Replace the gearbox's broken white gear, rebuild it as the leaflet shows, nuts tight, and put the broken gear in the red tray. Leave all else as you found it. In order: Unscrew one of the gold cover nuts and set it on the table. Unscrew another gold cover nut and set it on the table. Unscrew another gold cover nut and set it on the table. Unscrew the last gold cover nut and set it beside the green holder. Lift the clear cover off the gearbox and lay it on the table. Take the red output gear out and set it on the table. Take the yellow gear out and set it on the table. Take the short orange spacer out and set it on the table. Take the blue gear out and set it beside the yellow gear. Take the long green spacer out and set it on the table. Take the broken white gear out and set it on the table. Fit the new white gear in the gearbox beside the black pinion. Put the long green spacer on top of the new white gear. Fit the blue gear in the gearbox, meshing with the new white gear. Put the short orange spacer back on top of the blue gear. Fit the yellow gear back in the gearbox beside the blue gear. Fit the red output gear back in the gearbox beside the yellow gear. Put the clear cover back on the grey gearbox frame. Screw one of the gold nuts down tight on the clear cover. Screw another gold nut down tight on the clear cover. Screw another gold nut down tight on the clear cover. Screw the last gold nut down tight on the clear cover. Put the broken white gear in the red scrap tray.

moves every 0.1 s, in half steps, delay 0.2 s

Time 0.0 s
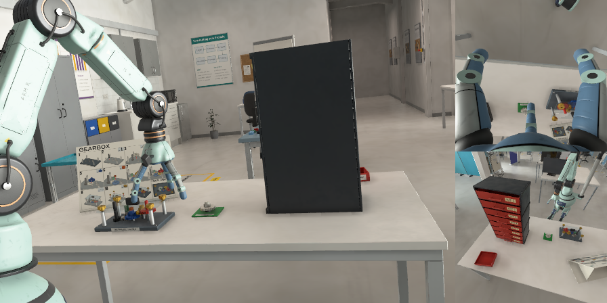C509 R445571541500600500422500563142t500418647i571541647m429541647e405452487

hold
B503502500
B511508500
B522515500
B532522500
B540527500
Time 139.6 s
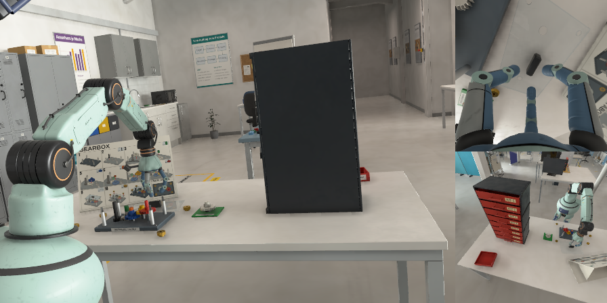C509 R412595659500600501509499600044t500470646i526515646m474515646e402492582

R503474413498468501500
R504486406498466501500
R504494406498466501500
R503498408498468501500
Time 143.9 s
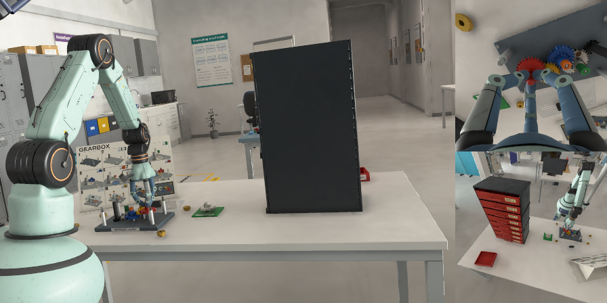C509 R415597614500600500453500588007t500488646i510506646m490506646e404466561

R516454496
R536456491
R564472479
R586488474
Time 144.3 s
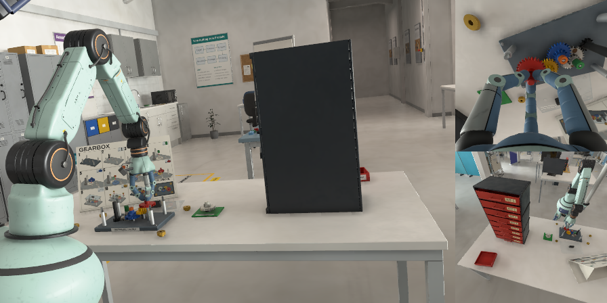C509 R416590614500600500453500588007t500489646i510506646m490506646e404463556

R586512474
R575534478
R556560484
R537578488500502500500
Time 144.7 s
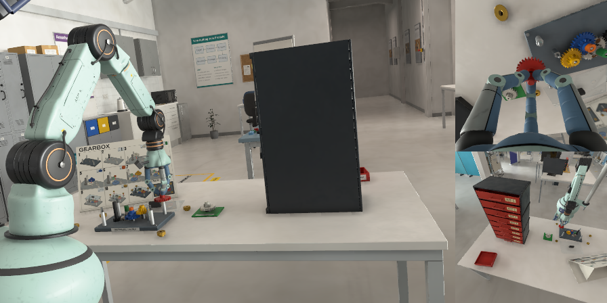C509 R433587609500600500453500588007t500489646i510506646m490506646e410462553

R519576494
R509564495
R502542499
R500524500
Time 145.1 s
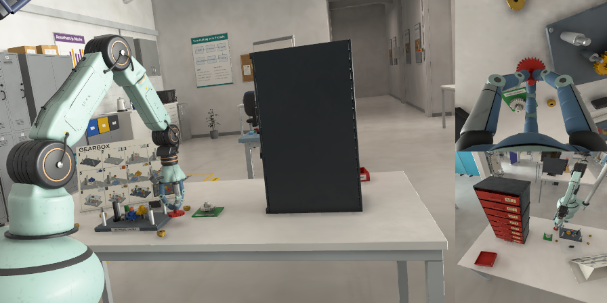C509 R442602606499600500454500589007t500489646i510506646m490506646e418471559

R500512500
R500506500
hold
hold
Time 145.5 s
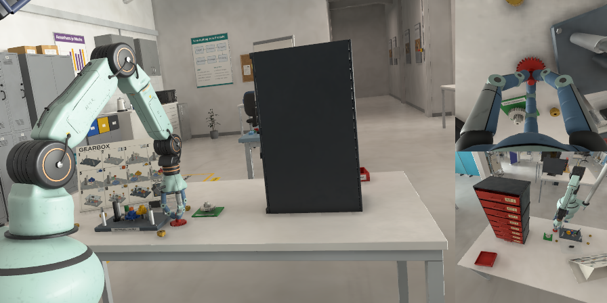C509 R442609606500600500454500589007t500489646i510506646m490506646e420475562

Rt500505498i493496497m506497497
Rt500501500i499500500m501500500
Rt500498500i502501500m498501500
Rt500496500i504502500m497502500
Rt500491500i509505500m492505500
Rt500491500m492505500
Rt500494500i505503500m495503500
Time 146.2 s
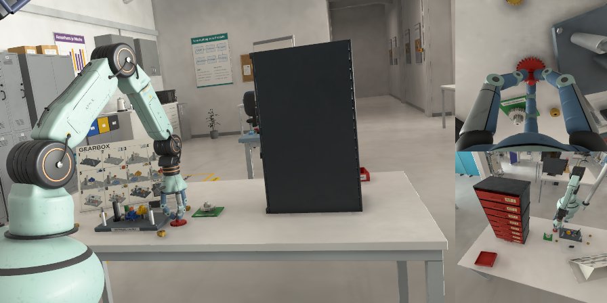C509 R442609606500600500454500589017t500483646i514508647m486508646e420475562

hold
R500490500
R500474500
R493456504500508500500
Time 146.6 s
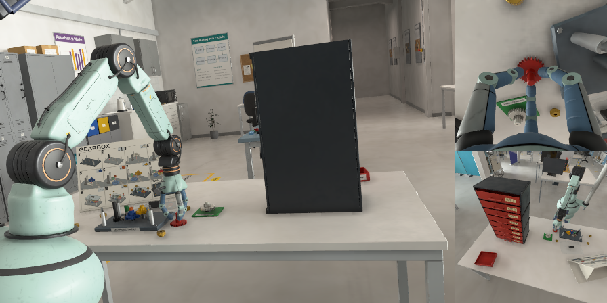C509 R442609606500600500454500589029t500477646i519511647m481511646e420475562

R483444507500520500500
R465446515499530498500
R444456527499534498500
R429472536500536500500
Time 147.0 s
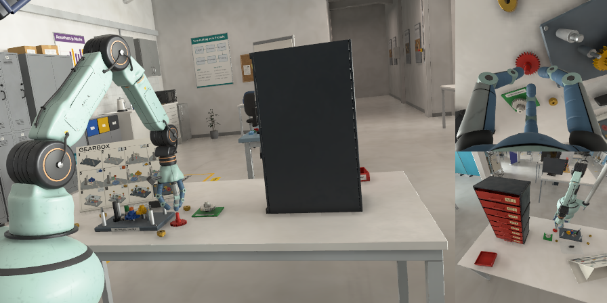C509 R438597608500600500467500594029t500477646i519511647m481511646e415468557

R422488537501538502500
R422496537501538502500
R424500536498536501500
R433504531498532501500
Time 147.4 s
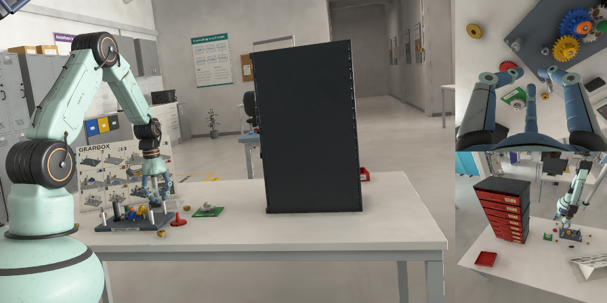C509 R421593616500600500495500600029t500477646i519511647m481511646e407466559

R446506526501526502500
R464506518503518501500
R481504511500510500500
R491504505500504500500
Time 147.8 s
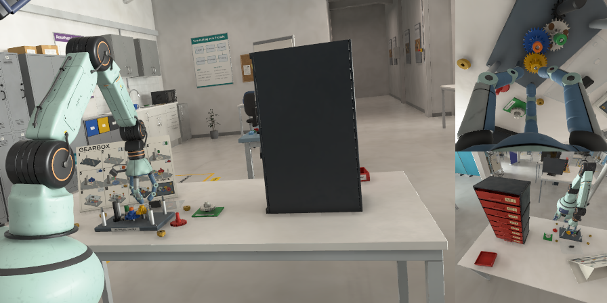C509 R410594621500600499513501599029t500477646i519511647m481511646e402467563

hold
hold
hold
hold
hold
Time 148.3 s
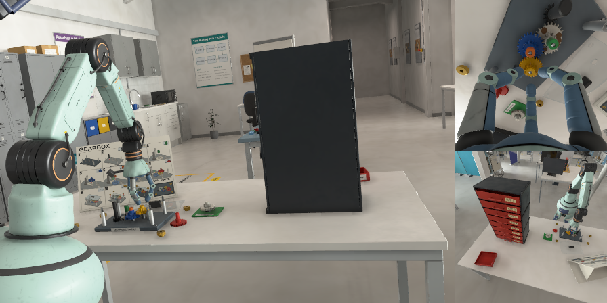C509 R408595622500600500516500599029t500477646i519511647m481511646e401468564

R500508500m499500500
R499516498501500502500
R501522497
R502522499
R500514500
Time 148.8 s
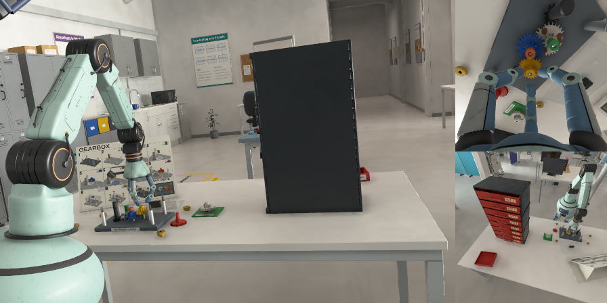C509 R408597622500600500517500599029t500477646i519511647m480511646e402470565

R500508500
hold
R500502500
hold
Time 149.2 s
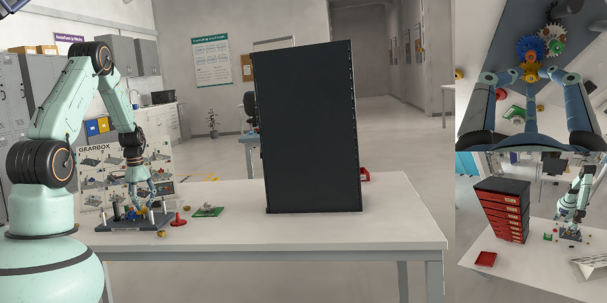C509 R408600622500600500516500599029t500477646i519511647m480511646e402471566

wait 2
Rt500504500i496498500m503498500
hold
Rt500504500i496498500m504498500
Rt500504500i496497500m504498500
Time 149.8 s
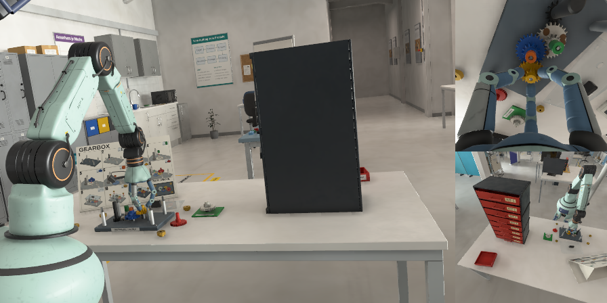C509 R408600622500600500516500599026t500479646i518510647m481510646e402471566

Rt500500501i499500500
Rt500501499i497498498m502499499
Rt500506497i492496496m506497497
hold
R500496500i494496497m506497497
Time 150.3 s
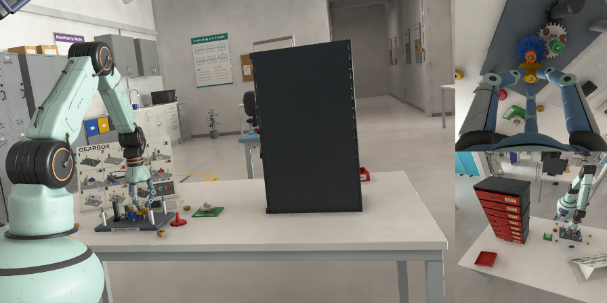C509 R408600622500600500516500599017t500483646i514508646m485508646e402471566

R500484500t500504498i493496497m506497497
R500468500t500505498i492495496m507496497
R500456500
R501456490
